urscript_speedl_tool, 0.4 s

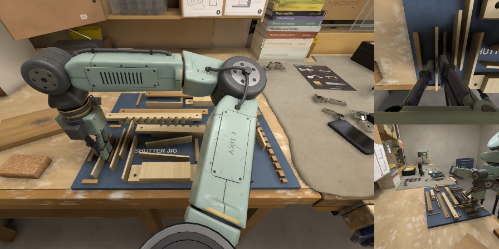R -252 381 285, 0 100 0, 100 0 -2, 14. Base. Head 0 44. Camera 431, 0 69 72, 100 0 0

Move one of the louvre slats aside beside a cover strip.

speedl(in_tool([0.000, 0.000, 0.001, 0.00, 0.00, 0.00]), a=5)
rq_move(255)
set_base([0.000, 0.000, 0.000])
set_head([0.00, 0.00])
